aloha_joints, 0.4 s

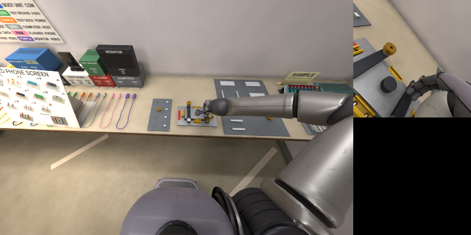R joints 125 45 34 120 50 44 -86, 494 -143 66, 0 0 -100, 100 -1 0, 44, tips 21 10 104, 20 67 105, 5 66 105, -9 34 55. Torso joints 763. Base. Head 2 58. Camera 120 2 598, 53 2 -85, 4 -100 0
[2.187, 0.792, 0.587, 2.101, 0.877, 0.774, -1.508, 0.55, 0.021, 0.010, 0.104, 0.020, 0.067, 0.105, 0.005, 0.066, 0.105, -0.009, 0.034, 0.055, 0.763, 0.000, 0.000, 0.000, 0.043, 1.010]

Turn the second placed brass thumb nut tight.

[2.226, 0.883, 0.546, 2.152, 0.846, 0.781, -1.550, 0.50, 0.012, 0.014, 0.104, 0.020, 0.067, 0.105, 0.005, 0.066, 0.105, -0.008, 0.034, 0.054, 0.763, 0.000, 0.000, 0.000, 0.043, 1.010]
